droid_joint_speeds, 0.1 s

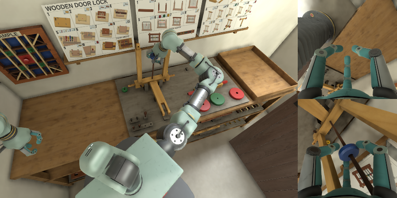R joints 113 84 -92 97 111 -98 53, 488 -571 1130, 52 -11 -85, 84 -15 53, 51, tips 0 -30 145, 32 14 146, -32 15 146. L joints 109 45 -98 105 141 -113 -39, 474 231 1074, 0 0 -100, 71 71 0, 27, tips 0 22 146, 19 -11 146, -19 -11 146. Torso joints 382. Base. Camera -39 -3 1780, 40 -40 -83, -69 -72 2

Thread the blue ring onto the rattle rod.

[-0.46, 0.13, -0.19, 0.15, -0.50, 0.79, -0.16, 0.75, 0.000, 0.000, 0.000, 0.000, 0.000, 0.000, 0.000, 0.000, 0.000, 0.00, 0.00, 0.00, 0.00, 0.00, 0.00, 0.00, 0.81, 0.000, 0.000, 0.000, 0.000, 0.000, 0.000, 0.000, 0.000, 0.000, 0.000, 0.000, 0.000, 0.00]
